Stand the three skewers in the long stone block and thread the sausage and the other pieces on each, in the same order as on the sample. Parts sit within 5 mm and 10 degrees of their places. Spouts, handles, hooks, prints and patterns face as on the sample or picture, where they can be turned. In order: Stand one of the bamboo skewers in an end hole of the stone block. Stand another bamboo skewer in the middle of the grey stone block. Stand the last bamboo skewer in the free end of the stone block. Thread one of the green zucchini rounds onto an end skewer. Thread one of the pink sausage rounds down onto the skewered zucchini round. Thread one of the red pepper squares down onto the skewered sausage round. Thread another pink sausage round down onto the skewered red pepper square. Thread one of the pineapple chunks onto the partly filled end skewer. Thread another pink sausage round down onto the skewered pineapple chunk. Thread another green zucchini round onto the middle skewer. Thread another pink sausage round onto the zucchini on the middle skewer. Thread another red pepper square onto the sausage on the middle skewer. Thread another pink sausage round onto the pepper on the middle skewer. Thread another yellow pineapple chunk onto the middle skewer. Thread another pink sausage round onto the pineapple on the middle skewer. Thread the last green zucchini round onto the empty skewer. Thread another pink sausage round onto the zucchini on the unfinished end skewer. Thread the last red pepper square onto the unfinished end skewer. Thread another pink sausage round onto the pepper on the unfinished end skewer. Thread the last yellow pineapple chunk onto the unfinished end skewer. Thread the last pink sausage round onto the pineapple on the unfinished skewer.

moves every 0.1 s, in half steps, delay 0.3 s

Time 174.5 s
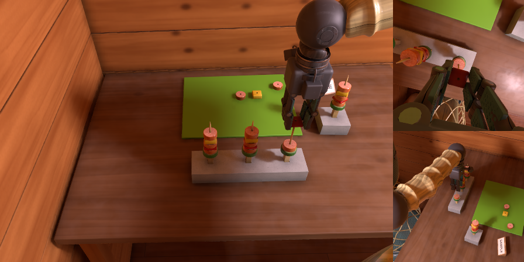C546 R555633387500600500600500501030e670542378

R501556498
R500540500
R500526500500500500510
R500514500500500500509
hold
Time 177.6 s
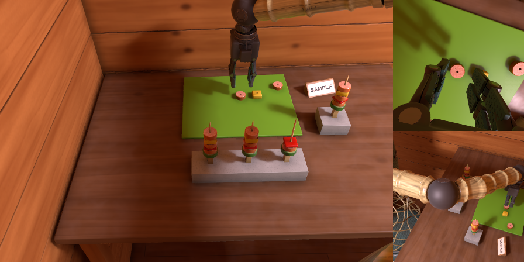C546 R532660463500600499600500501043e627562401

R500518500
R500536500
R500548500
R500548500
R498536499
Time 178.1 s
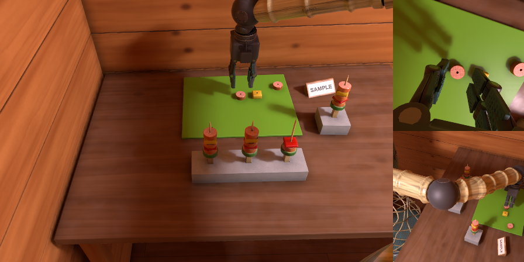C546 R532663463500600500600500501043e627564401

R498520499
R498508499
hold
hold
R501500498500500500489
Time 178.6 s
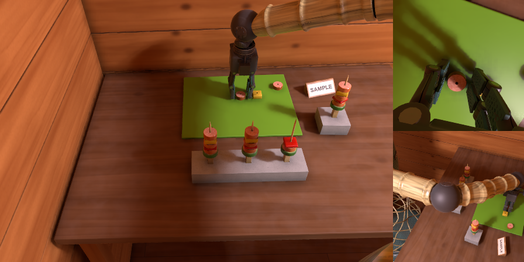C546 R532673463500600500600500501043e625568402

hold
hold
hold
R498496499
R499476497
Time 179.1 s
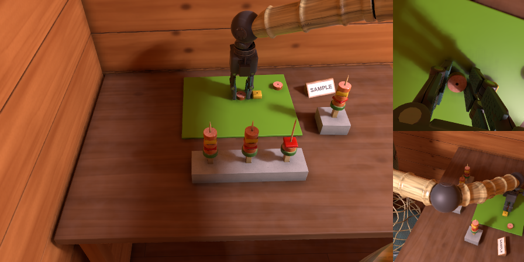C546 R532673463500600500600500501033e625568402

R501454492
R509436469
R517430447
R526432429
R528438417
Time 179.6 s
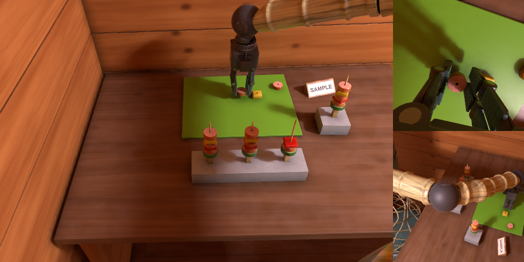C546 R533664460500600500600500501032e629563401

R529444413
R530446411
R531446409
R531448407
R531450409
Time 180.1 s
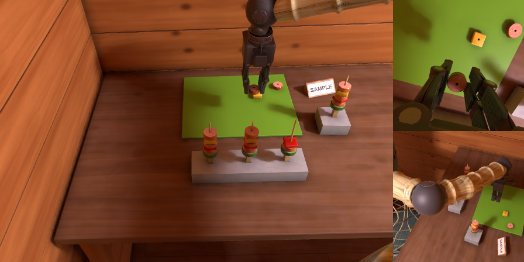C546 R540647438499600501600501501032e646551393

R531450409
R531450407
R531450407
R529456413
R526466422
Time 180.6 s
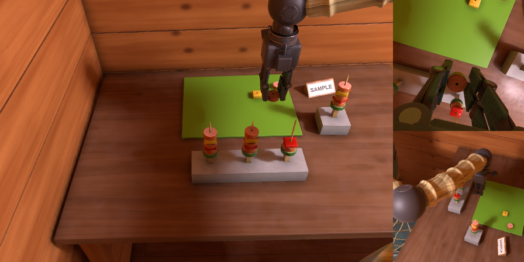C546 R549633413499600501600501501032e662543383

R519480441
R512494460
R506500479
hold
hold
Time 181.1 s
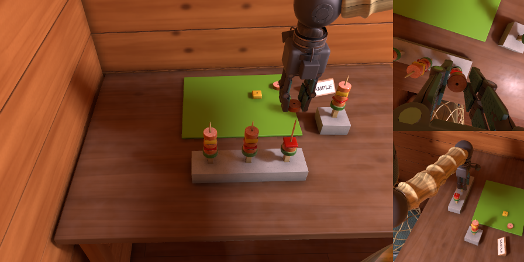C546 R555625394500600501600500501032e671540376

hold
R500500487e502506501
R500502477
R500504477
R497504484
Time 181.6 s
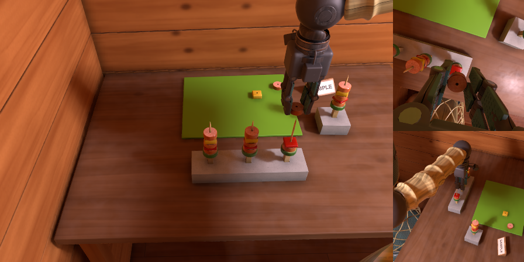C546 R555625392500600500600500501032e672541376

R496508492
R499512497
R501520498
R500526500500502500506
R500518500
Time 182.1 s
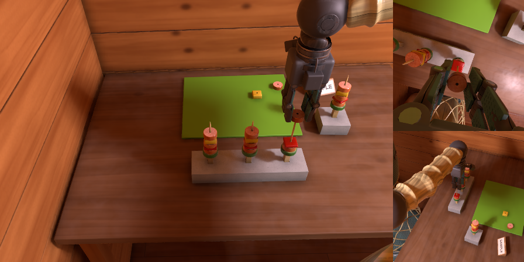C546 R555627389500600500600500501032e671541376

R498506499500500500500
hold
R499494497
R500472494
R500452487
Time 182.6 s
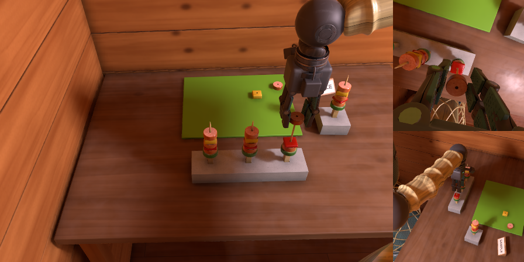C546 R555631389500600500600500501039e671542377

R500466489
hold
R497502501
R497502501500500500477
hold
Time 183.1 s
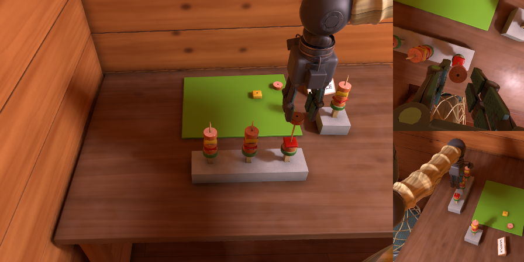C546 R555624387500600500600500501039e672540375

hold
hold
R500500500
hold
hold
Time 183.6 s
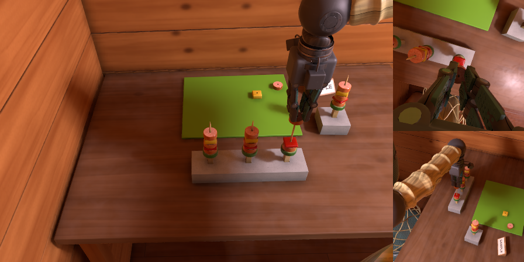C546 R555624387500600500600500501016e672540375

hold
R500518500
R500540500
R500558500
R500572500
R501570498
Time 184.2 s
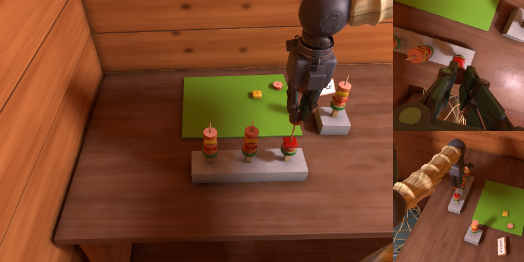C546 R555627387500600500600500501016e671541376

R501558498
R501540498e493522512
R499528497
hold
hold
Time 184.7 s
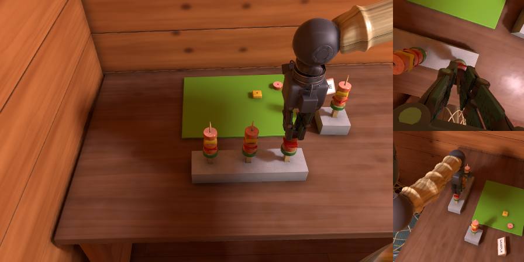C546 R555642387500600500600500501016e669546380

hold
R501500503
R501492509500500500523
R500488530
R498488552
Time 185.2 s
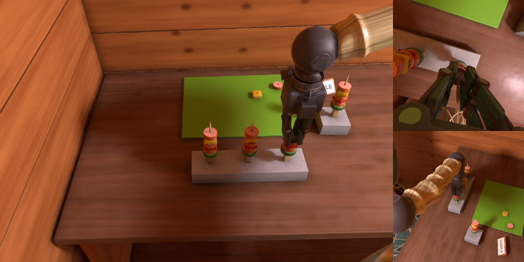C546 R555644387500600500600500501016e669547381

R494498576
R489506594
R487514602
R484520603
R483524600
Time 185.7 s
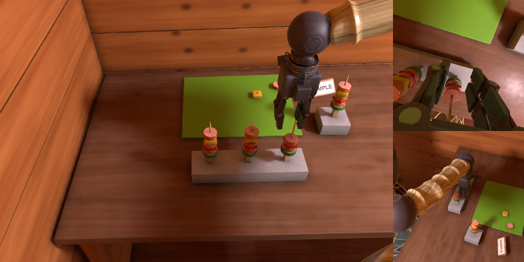C546 R554643404500600500600500501039e667547382

R482524602503502499500e458520527
R484524603
R484526603
R482526602502500501500
R482526598
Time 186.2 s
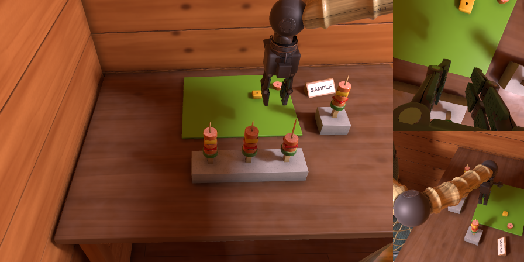C546 R550649432500600499600500500039e655552390

R484524592
R486524580
R491524554
R494522528
R498512512
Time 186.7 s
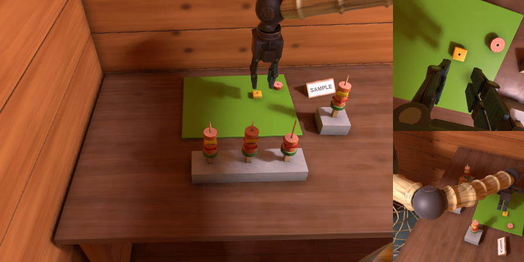C546 R546656459500600499600500500039e641559397

R497504501
hold
hold
hold
hold
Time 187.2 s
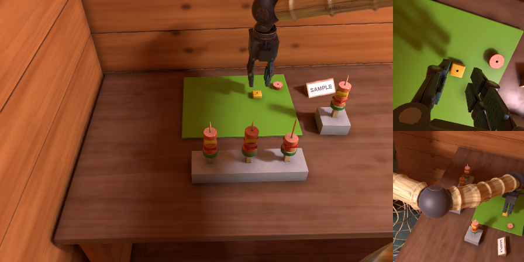C546 R546660462500600500600500500039e639561398

R499518496
R499538491
R500550494
R499548497
R498538499
R498522499
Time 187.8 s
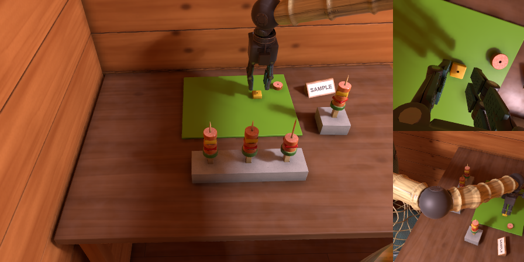C546 R546665461500600500600500500039e638564399

R501510498
R501502498
hold
R498498499500500500483
hold
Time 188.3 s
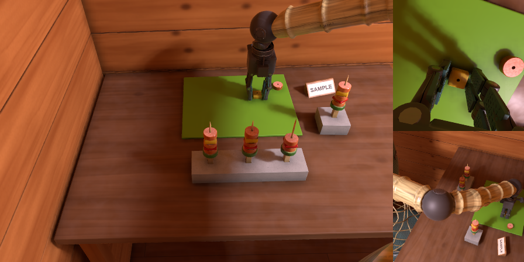C546 R546673461500600500600500500039e637567399

hold
hold
R500496500
R499476497500500500493
R499454491500500500504
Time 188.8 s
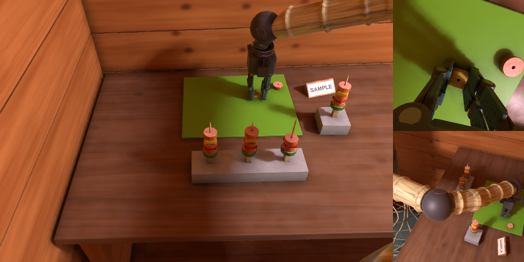C546 R546673461500600500600500500028e637567399

R503438469
R508430448
R511432429
R511438417
R513444411
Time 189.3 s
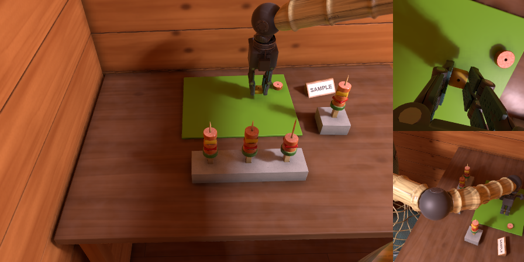C546 R546662457500600500600500500028e643559396

R512444409
R512446407
R514448407
R512448407
R512448407498498499500
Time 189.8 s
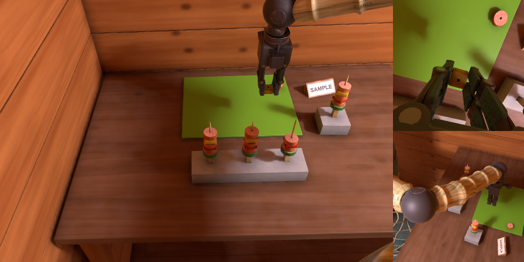C546 R549646434500600501600500500028e656549388

R512448407
R512452409
R512458413e532488475
R511466423
R507480439
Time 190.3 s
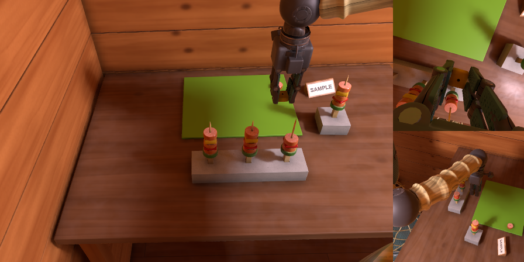C546 R553631408500600501600500501028e667542380

R504492459
R501500479
hold
R500500500
hold
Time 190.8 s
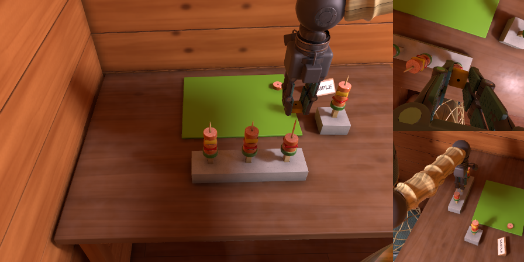C546 R555625392500600501600500501028e671540376

R499500497
R498500487
R499502478
R499502478
R498504482
